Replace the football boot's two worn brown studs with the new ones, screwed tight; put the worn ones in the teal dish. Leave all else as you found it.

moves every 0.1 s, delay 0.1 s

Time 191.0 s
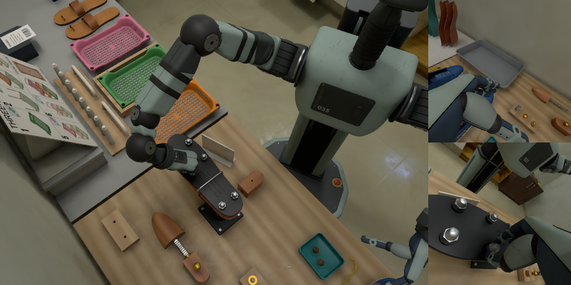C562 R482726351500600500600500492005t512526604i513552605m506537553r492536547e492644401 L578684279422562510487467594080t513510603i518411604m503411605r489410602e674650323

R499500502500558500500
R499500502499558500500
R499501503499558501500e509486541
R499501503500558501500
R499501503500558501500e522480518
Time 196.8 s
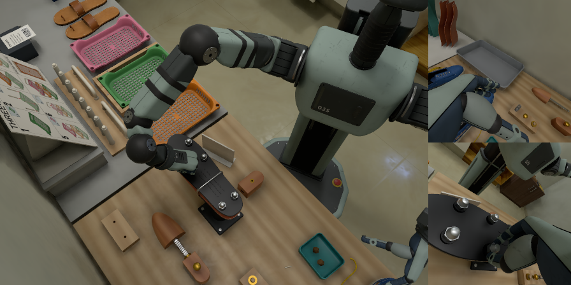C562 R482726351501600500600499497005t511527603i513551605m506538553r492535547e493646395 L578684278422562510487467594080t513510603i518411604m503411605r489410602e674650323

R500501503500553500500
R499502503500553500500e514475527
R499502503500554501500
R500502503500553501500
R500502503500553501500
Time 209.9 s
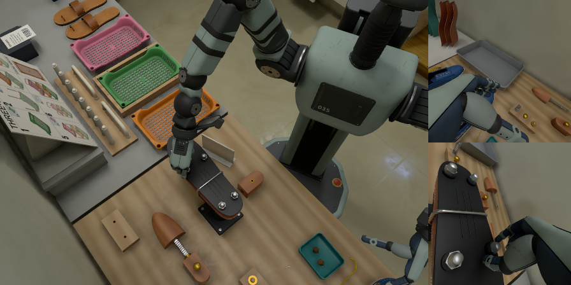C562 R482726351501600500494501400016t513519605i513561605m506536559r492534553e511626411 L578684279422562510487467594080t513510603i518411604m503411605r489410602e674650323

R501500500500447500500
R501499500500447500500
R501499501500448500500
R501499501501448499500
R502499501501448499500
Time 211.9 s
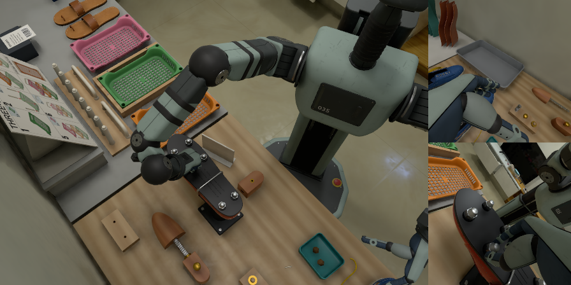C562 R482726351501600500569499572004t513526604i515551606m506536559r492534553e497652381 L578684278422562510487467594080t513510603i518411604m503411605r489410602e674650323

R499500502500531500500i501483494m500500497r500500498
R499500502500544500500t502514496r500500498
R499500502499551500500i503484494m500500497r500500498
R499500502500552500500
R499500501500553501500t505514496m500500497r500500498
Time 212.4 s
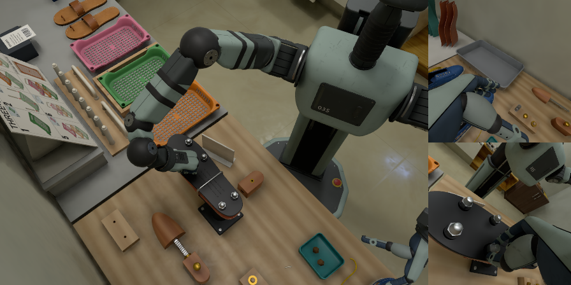C562 R482726351501600500600499507004t510526604i513550606m506537555r492534550e493647394 L578684278422562510487467594080t513510603i518411604m503411605r489410602e674650323

R499501502500553501500
R499501502499553501500
R499501503499553500500m500501499r500501499e513477528
R499501503500553500500
R499501504500553500500
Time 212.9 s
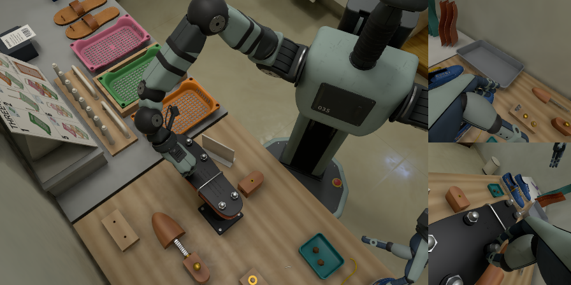C562 R482726350501600500564499423005t511526604i514550606m506537553r492535548e499635408 L578684278422562510487467594080t513510603i518411604m503411605r489410602e674650323

R499501503500553501500t506514495r500501499
R499501503500553501500
R500501504500553501500
R500501503500553501500
R501501503500553501500
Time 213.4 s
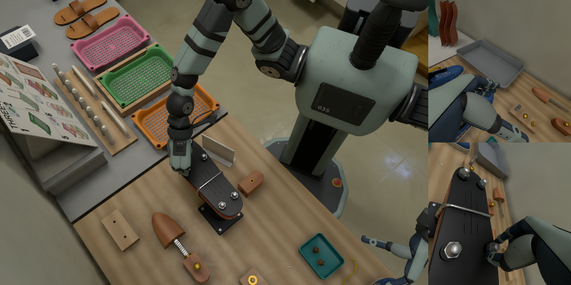C562 R481726350501600500476500403004t513527604i514551606m506537553r492536547e515625409 L578684278422562510487467594080t513510603i518411604m503411605r489410602e674650323

R501500502500551501500
R501500501499539501500
R501500501499525501500t502510497i502487496
R501500501500513500500t500504499i500496499
Rt501500500i500501500
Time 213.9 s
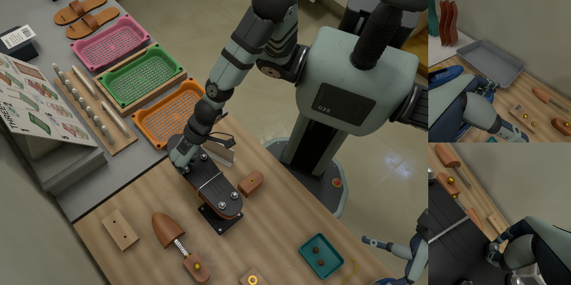C562 R481727351500600500425500434005t513526604i514551606m506537553r492536547e532623397 L578684278422562510487467594080t513510603i518411604m503411605r489410602e674650323

Rt501500500
R500500501500497500500t501500500i500501500
R500500501500491500500t501499500i500501500
R500500502500484500500t501497500i500503500
R500500502500469499500t500492500i499508499m500500502r500499502
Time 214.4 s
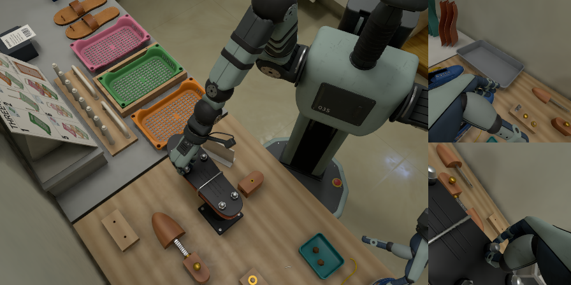C562 R482727351500600501433501426009t514524604i513554606m506537553r492536547e529622399 L578684278422562510487467594080t513510603i518411604m503411605r489410602e674650323

R499500502501456499500t499494500i499508499m500499506r500499504
R498501502501449500500t499497500i499505499m500498506r500498505
R499500501500448500500t499500500i500501500m499499506r500499505
R501500500500447499500i500499500m499500504r500500504
R501500500500447500500i500498500r500500503
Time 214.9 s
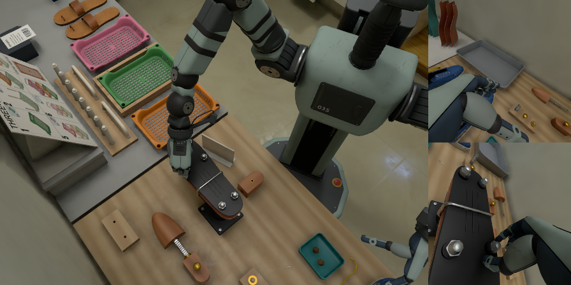C562 R482727351501600500503500400016t513519604i513561605m505536560r492534553e511626411 L578684279422562510487467594080t513510603i518411604m503411605r489410602e674650323

R501499501500448500500
R501499501500448500500i500499500m500501501
R501499501501448499500
R501499501501448499500
R502499501500448500500
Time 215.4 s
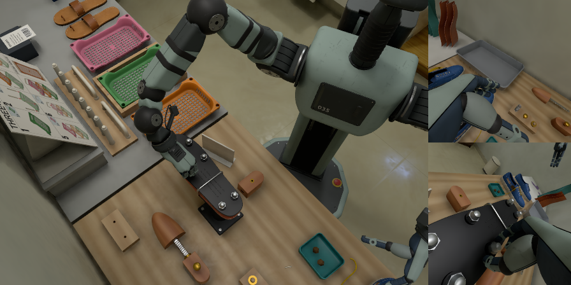C562 R481726351500600500588500452016t513519604i513560605m505537562r492534555e495640403 L578684278422562510486467594080t513510603i518411604m503411605r489410602e674650323

R502499501500448500500
R502499501501448500500
R502499501501448500500t500501500i500498500
R502500501501448500500t500504500i500495500
R502500501501450500500i500495500
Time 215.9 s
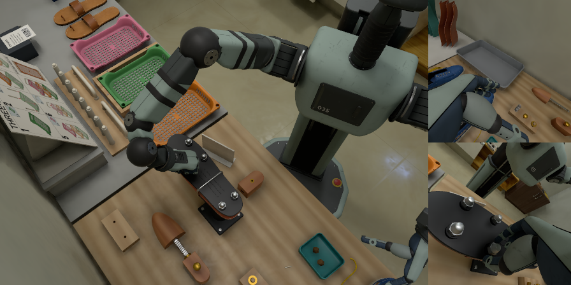C562 R481726351500600500590500543014t513520604i513558605m505537562r492534555e494650388 L578684278422562510486467594080t513510603i518411604m503411605r489410602e674650323

R502499501500462500500t500504500i500495500
R502499501500476500500t500504500i500495500
R501500502500489500500i500495500
Rt500503500i501494500
Rt500501500i501497499
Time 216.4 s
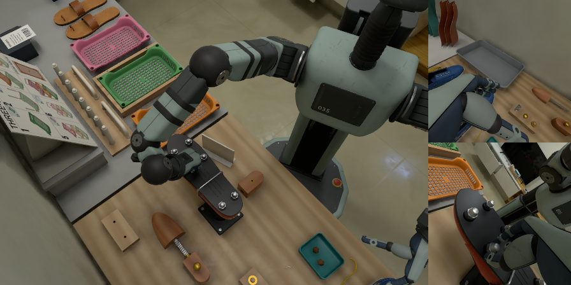C562 R482726351501600500566500575007t513525604i513552606m505537562r492534555e498652380 L578684278422562510487467594080t513510603i518411604m503411605r489410602e674650323

Rt500507498i501492497m500500499r500500499
R500500501500502500500t501512496i502488495m500500497r500500497
R500500501500507500500t501514496i502486495
R500500501500515500500m500500497
R500500502500531500500t501513496i502486495m500500497r500500498
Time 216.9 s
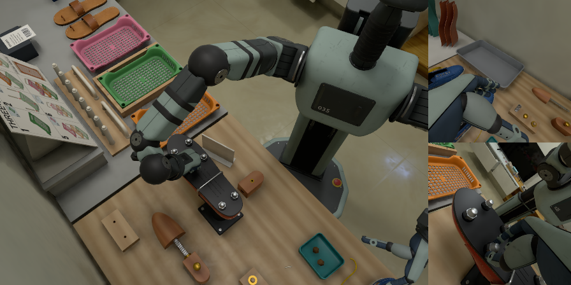C562 R482726351501600500573499568005t512526604i513551605m505537559r492534552e496652382 L578684278422562510487467594080t513510603i518411604m503411605r489410602e674650323

R500500502500545500500r500500498
R500500502500551500500t503513496m500500497r500500498
R500500502499552500500
R499500502499553501500m500500498r500500498
R499500502500553501500m500500498
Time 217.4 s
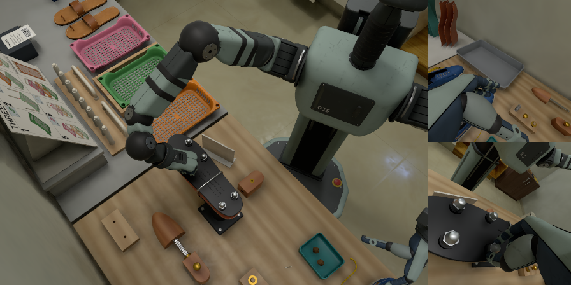C562 R482726351501600500599499488005t511526604i513551605m505537556r492534550e493645397 L578684278422562510487467594080t513510603i518411604m503411605r489410602e674650323

R499500502500552500500e509477528
R499501502500552500500t504513496m500500498r500501499
R499501503500553501500
R499501503500553501500
R499501503500553501500t504513496m500501499r499501499
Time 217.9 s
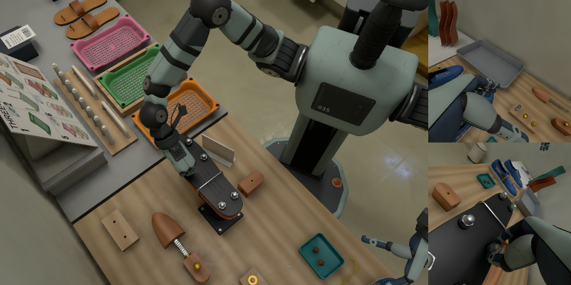C562 R482726350501600500548500413004t511527604i513551605m505537553r492535548e501633410 L578684278422562510487467594080t513510603i518411604m503411605r489410602e674650323

R499501503500553501500
R499501503500553501500
R500500503500552501500
R500500503500552501500
R500500502499550501500
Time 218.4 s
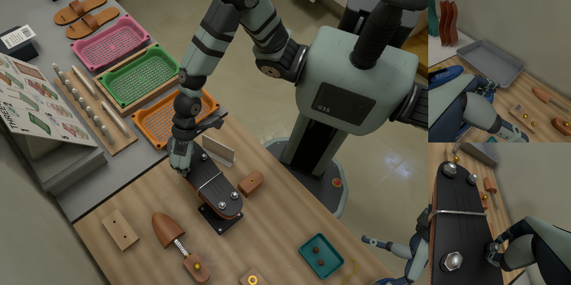C562 R482727351501600501458501409005t513527604i513551605m505538553r491535547e519623407 L578684278422562510487467594080t513510603i518411604m503411605r489410602e674650323

R501500502499539501500
R501500501499525501500t502509497i502489497
R500500501500513500500t501503499i501496499
R500500501500506500500t501500500i500501500
R500500501500500500500t501500500
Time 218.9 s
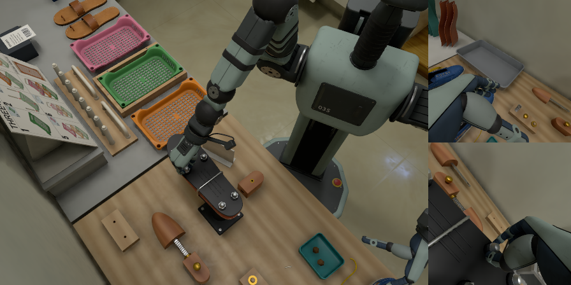C562 R482727351501600500424500435007t513525604i513552606m505538552r491535547e532622397 L578684278422562510487467594080t513510603i518411604m503411605r489410602e674650323

R500500501500497500500t501500500i499501500
R500500501500491500500t500499500i499501500
R500500502501484500500t500497500i499503500
R500500502501469500500t500493500i500507500m500499502r500499502
R499500502501456499500t500495500i500507499m500499503r500499504
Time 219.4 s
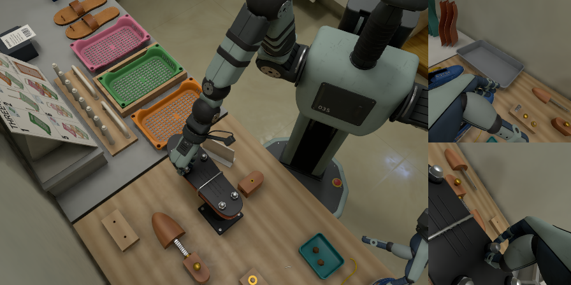C562 R482727351500600501443501418012t513522604i512556606m505538553r491535548e524622403 L579684278422562510487467594080t513510603i518411604m503411605r489410602e674650323

R498500502500449499500m500499506r500499505
R499500502500447499500i500501500r501499505
R500500501500447500500m500500505r501499504
R501500500500448500500m500500504
R501499500500448500500i500499500m500499503
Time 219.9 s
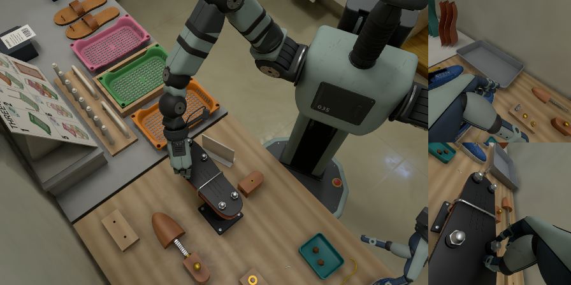C562 R481727351500600500531500405016t513519604i513560605m505537560r492533555e504630411 L578684279422562510487467594080t513510603i518411604m503411605r489410602e674650323

R501499500500448500500m500500502
R501499501500447500500r500500501
R502500501501448499500
R502499501501448499500
R502499501501448500500
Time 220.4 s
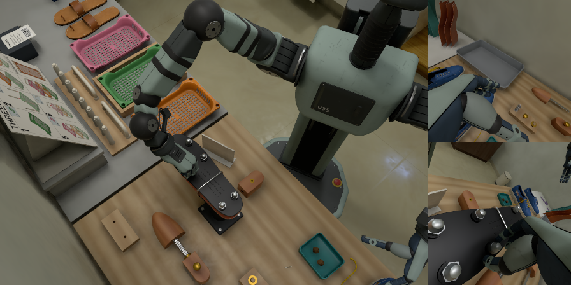C562 R481726351501600500595500470016t513519604i513560605m505537562r492533556e494642400 L578684278422562510486467594080t513510603i518411604m503411605r489410602e674650323

R502499501500448500500
R502499501500448500500t500501500i500498500
R502499501501449500500t500504500i500495500
R502500501501451500500
R502500501501462500500t500504500i500495500
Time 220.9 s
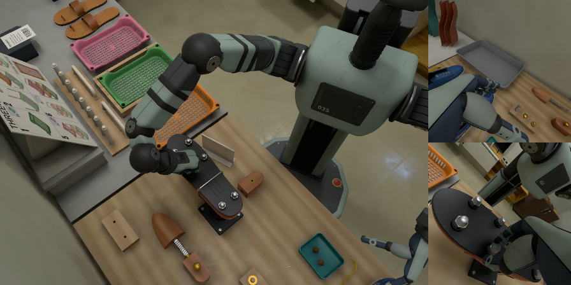C562 R481726351501600500581500558012t513522604i513556605m505537562r492533556e495651385 L578684278422562510486467594080t513510603i518411604m503411605r489410602e674650323

R502500501500476500500t499503500i500495500
R501499502500489500500t499503500i500495500
Rt500503500i501495500
Rt500499500i500498499
Rt501505499i501494498m500500499r500501499
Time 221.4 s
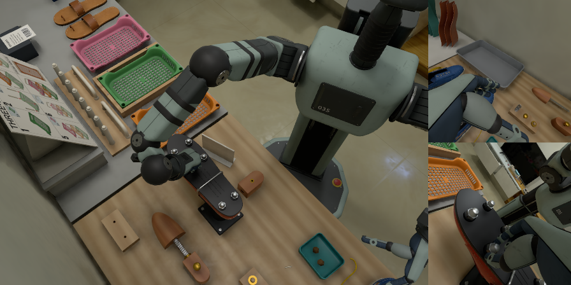C562 R482726351501600500566499575007t512524604i513552606m505537562r492533556e498652380 L578684278422562510487467594080t513510603i518411604m503411605r489410602e674650323

R500500501500501500500t502511497i502489496m500500497r500500498
R500500501500507500500t502514496i503486495r500500497
R500500501500516500500m500500497
R500500502500531500500i502486495m500500497r500500498
R500500502500544501500r500500498
R499500502499551501500t503513496m500500497r500500498
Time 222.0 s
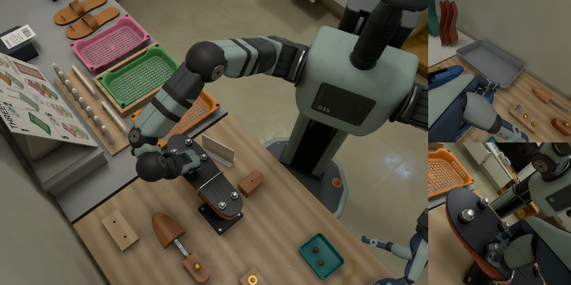C562 R482726351501600501586499551005t511526604i514550605m505537558r492534552e494650388 L578684278422562510487467594080t513510603i518411604m503411605r489410602e674650323

R499500502499552500500r500500498
R499500502499553500500
R499500502500553500500m500500498r500500498
R499501502500553500500e510478529
R499501502500553501500
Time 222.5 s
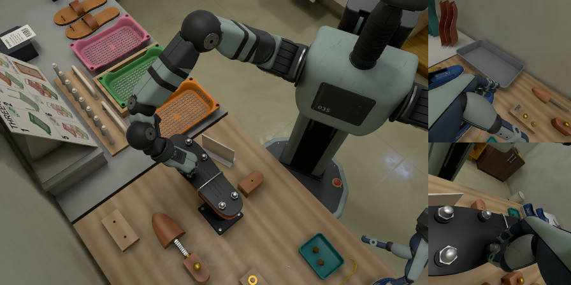C562 R482726351501600500592499460004t511526604i514551605m505537555r492534549e495640403 L578684278422562510487467594080t513510603i518411604m503411605r489410602e674650323

R499501503500552501500t505512496m500501498r500501499
R499501503500552501500
R499501503500553501500
R499502503500553501500t506512496r499501499
R499501503500553501500
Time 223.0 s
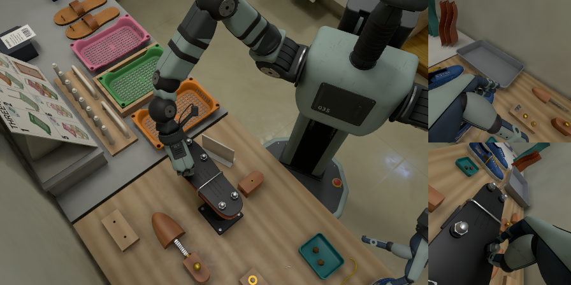C562 R482726350501600500532500405005t511527604i514551605m505538553r492535548e504631411 L578684278422562510487467594080t513510603i518411604m503411605r489410602e674650323

R500501503500553501500
R500501503500553501500
R501500502499550501500
R501500501499539501500
R501500501500525501500t502509498i501490497r500501500
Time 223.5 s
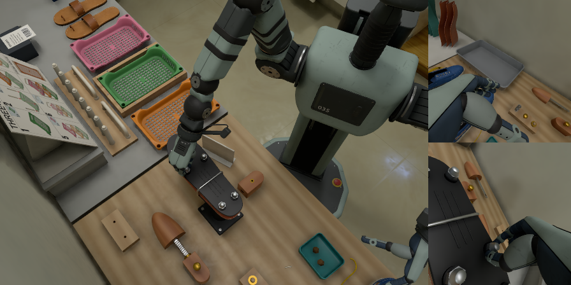C562 R481727351501600500437500423005t514526604i514551605m505538552r491535547e528623400 L578684278422562510487467594080t513510603i518411604m503411605r489410602e674650323

R501500501500513500500t500503499i500497499r500501500
R501500501500505500500t501500500i500501500r500499500
R501500501500500500500t501500500r500499500
R500500501500497500500t501499500i500501500
R500500501500491500500
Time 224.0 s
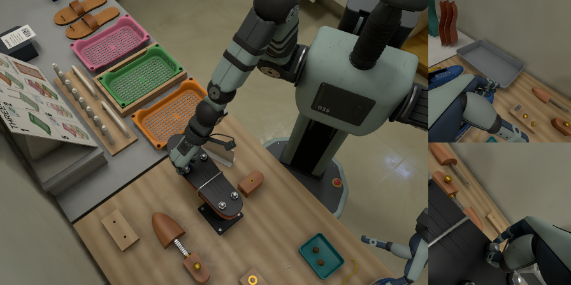C562 R482727351500600500425500434008t514525604i514553605m505538552r491535547e531623397 L578684278422562510487467594080t513510603i518411604m503411605r489410602e674650323

R500500502500484500500t500497500i500503500
R500500502501469500500t500495500i500506500m500499503r500500502
R499501502501456499500t499495500i499507499m500499506r500499505
R498501502501449499500i499505500m500498506r501498505
R499500502500448500500t499499500i499501500m500499506r500499505
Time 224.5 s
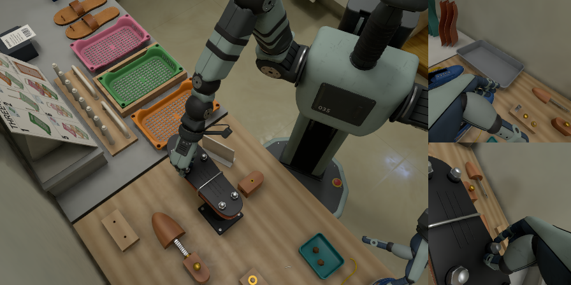C562 R482727351501600501458501409014t514521604i513558605m505537555r491535549e519624407 L579684278422562510487467594080t513510603i518411604m503411605r489410602e674650323

R500499501500447500500m500500504r500500504
R501499500500447500500m500501503
R501500500500448500500
R501500500500448499500
R501499501501448499500
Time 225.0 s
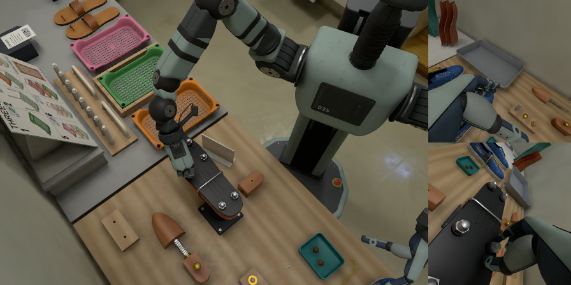C562 R482727351500600500549500413016t513519604i512560605m506537562r491534555e501633410 L578684278422562510487467594080t513510603i518411604m503411605r489410602e674650323

R501499501501448500500
R502499501500448500500
R503499501500448499500
R502499501501448500500
R502499501501448500500i500498500
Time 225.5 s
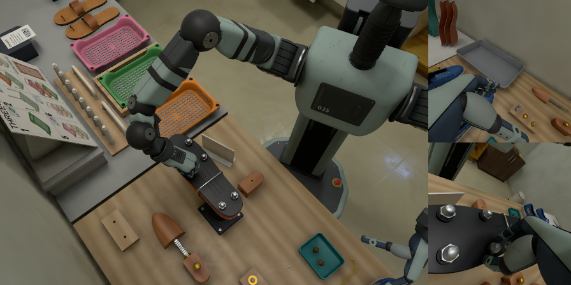C562 R481727351501600500599499488016t513519604i512560605m506537562r491534555e493645397 L578684278422562510486467594080t513510603i518411604m503411605r489410602e674650323

R502499501501448500500t500504500i500495500
R502500501500451500500
R502500501500462500500i500495500
R502499501501476500500t500503500i501495500
R501499502501489500500t500503500i501495500
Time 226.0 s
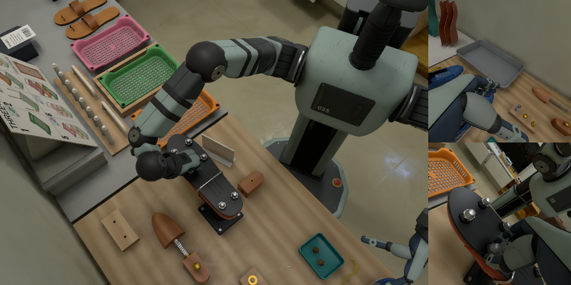C562 R482727351501600500570499571009t513523604i513554605m506537562r491534555e498652381 L578684278422562510487467594080t513510603i518411604m503411605r489410602e674650323

Ri501495500
Rt500499500i500499499
Rt500505499i500494498r500500499
R500500501t501511497i502489496m500500497r500500497
R500500501499507501500t501514496i502486495
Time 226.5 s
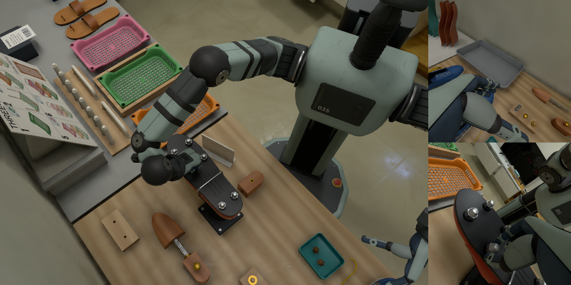C562 R482726351501600501566499575006t513525604i513551605m506537561r491534554e498652380 L578684278422562510487467594080t513510603i518411604m503411605r489410602e674650323

R500500501499516501500
R499500502500532500500i502486495m500500497r500500498
R499500501500546499500r500500498
R499501501499553500500t503512496m500500497r500500498
R499500502499555501500r500500498
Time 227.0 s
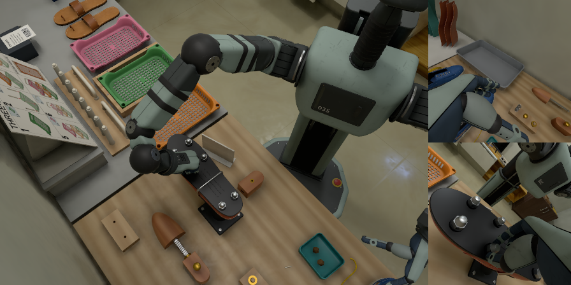C562 R482727351501600501594499533005t511526604i513551605m506537557r491534551e493651388 L578684278422562510487467594080t513510603i518411604m503411605r489410602e674650323

R499500502500555501500m500500498r500501498
R499501502500555500500e505478532
R499501502499555500500t504512497m500500498r500501498
R499501503499554501500
R499501503500554501500
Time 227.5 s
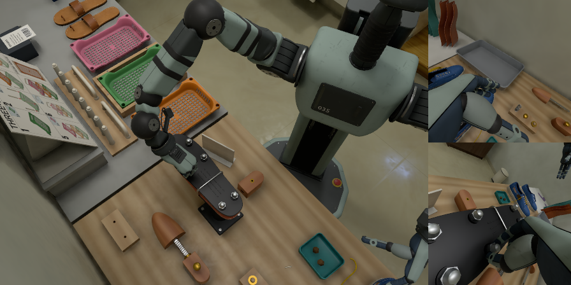C562 R482726350501600500574499433005t511526604i513550605m506537554r491535548e497637407 L578684278422562510487467594080t513510603i518411604m503411605r489410602e674650323

R499502503500555500500t505512496m500501498r500501499
R499502503500555500500
R499502503500555501500
R499501503500555501500
R500501503500552501500
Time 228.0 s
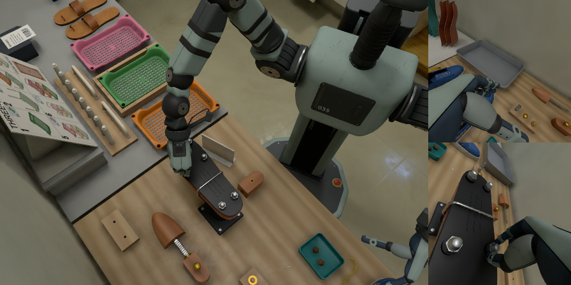C562 R482727350501600500496500400005t512526604i513550605m506538552r491536547e508628412 L578684278422562510487467594080t513510603i518411604m503411605r489410602e674650323

R500501503500540501500
R500501503500526501500t502509497i501491497
R500501503500514500500t502503499i501497499
R500501503500506500500t501500500i500500499
Rt502500500i500500499
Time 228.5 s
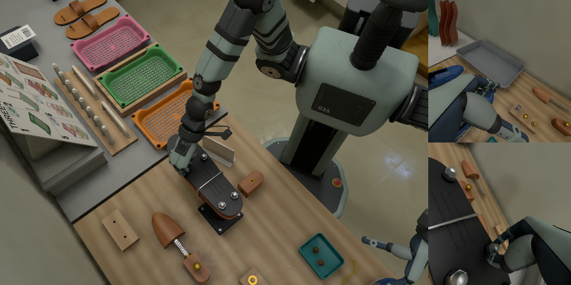C562 R482727350500600500446500416006t511525603i513551605m506538552r491536547e522623405 L578684278422562510487467594080t513510603i518411604m503411605r489410602e674650323

R500501502501497500500t502499500i499500500
R500500502501488500500t501499500
R500500502500479500500t501496500i500501500
R500500502500474500500t500494501i500507500m500499502r500499502
R500501502500475499500i500508500m500500504r500498505
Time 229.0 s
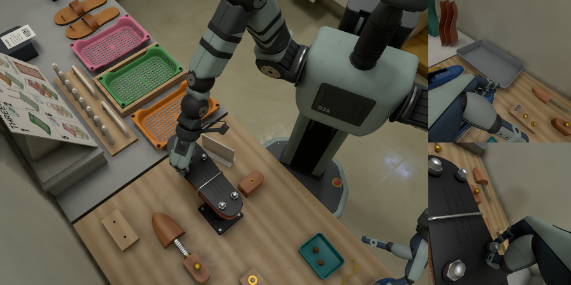C562 R482727351500600500464500407010t513523604i513554605m506538552r491536547e518624408 L578684278422562510487467594080t513510603i518411604m503411605r489410602e674650323

R500500501500484500500i500508500m500499507r500498506
R501499500500494500500i500503500m500499506r500499505
R501499500t500499500m499499506r500500504
Ri500499500
hold
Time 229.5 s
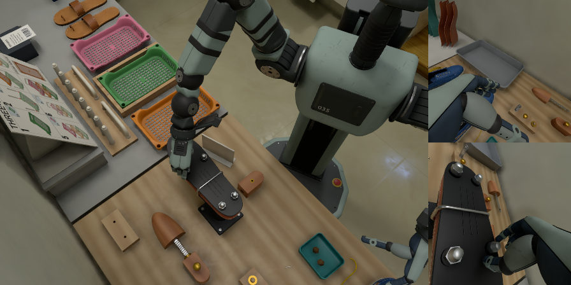C562 R482727351500600500482500402017t512519604i513562605m505536562r491534555e512626411 L578684278422562510487467594080t513510603i518411604m503411605r489410602e674650323

hold
R500500501t501498500i500501500
R500502501
R501503501t500498500
R501499501
hold
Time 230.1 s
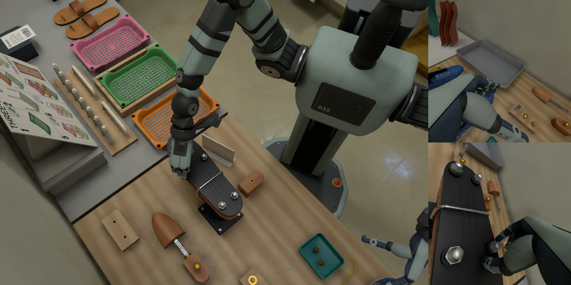C562 R482727351500600500482500402019t512517604i513563605m505536562r491534555e512626411 L578684278422562510487467594080t513510603i518411604m503411605r489410602e674650323

hold
R500500501
hold
hold
R501498501496501501500t501501500e501500498
R502497501493501501500t501504500i500496500e503499497
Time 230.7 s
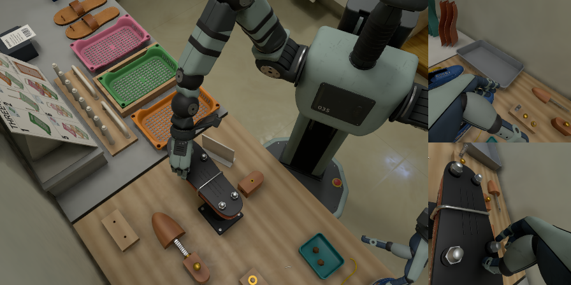C562 R482727351500600499482499402020t512517604i513563605m505536562r491534555e512626411 L578684278422562510487467594080t513510603i518411604m503411605r489410602e674650323

R501497501494504501500i500497500e507498493
R501498501498506501500t501509498i501491498m500500498r500500498
R501499501499505500500t500501500i500499500m500500501r501500500
R501500501500502500500t500502500i500498500m500500501
Rt500506499i500494499m500500499r500500499
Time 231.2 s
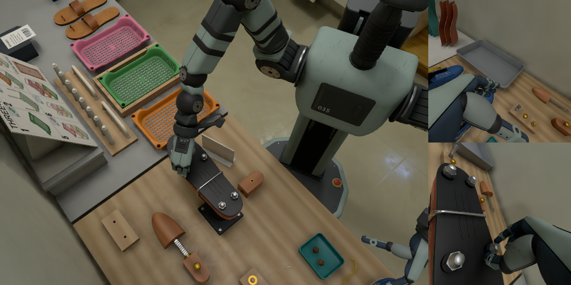C562 R482726351499600493475493403012t513522604i513558605m505536562r492534555e515625409 L578684278422562510487467594080t513510603i518411604m503411605r489410602e674650323

Rt499500501i499499501m500501500r500500501
R500499501t499502501i499498501
Rt499496501i499498501
Rt500498500i501494500m500500501
Ri501494500
Rt500502499i500498499
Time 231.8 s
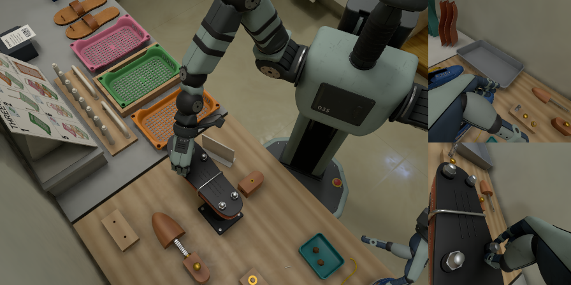C562 R482726350499600494475494403009t513522605i513553606m505537562r492534556e515625409 L578684278422562510487467594080t513510603i518411604m503411605r489410602e674650323

Rt501509498i501493497m500500499r500500499
Rt501514496i502487495m500500497r500500497
Rt501513497
Ri502487496m500500497
Rm500500497r500500498
Ri502486495r500500498
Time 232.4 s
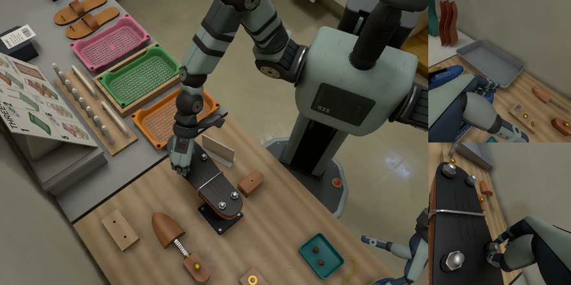C562 R482726351499600494475494403005t513527604i513551605m505537559r492534553e515625409 L578684278422562510487467594080t513510603i518411604m503411605r489410602e674650323

Rt501512496m500500497r500500498
Rr500500498
Ri503485494m500500498r500500498
Rm500500498r500500498
Rt501513496m500500498r500500498
R501499501500501500500t501516495i503482493m500500498r500501498e502500494
R501499501499507500500t502521491i504477489m500501498e512498485
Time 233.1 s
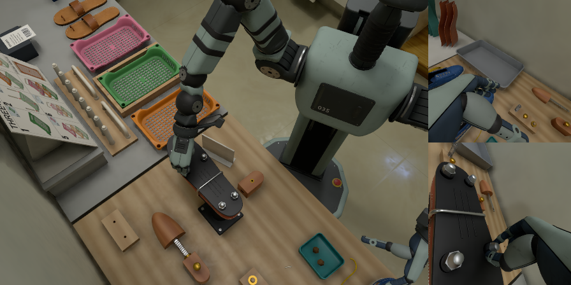C562 R481726351499600494475494403004t513527604i514551605m505537554r492534548e516625409 L578684278422562510487467594080t513510603i518411604m503411605r489410602e674650323

R502499501499516500500t501522491i503476489e524496476
R502499500500529500500t502523491r499501499
R502498500500540500500
R502498500499545501500i504476489e558504461
R501498500499547501500t507523491e548507470
